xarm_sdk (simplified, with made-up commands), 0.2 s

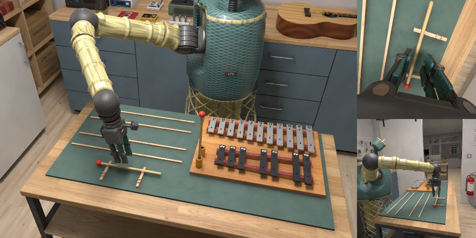R 756 -458 93, 2 14 -99, 97 -23 -2, 30. Base. Camera 1680 -252 977, -79 0 -61, -1 100 1
arm.set_servo_cartesian([755.9, -457.6, 92.9, -179.1, -8.1, 76.9])
arm.set_gripper_position(226)
base.move(0.0, 0.0, 0.0)

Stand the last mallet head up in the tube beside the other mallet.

arm.set_servo_cartesian([759.6, -438.5, 53.2, -179.1, -12.0, 76.9])
arm.set_gripper_position(229)
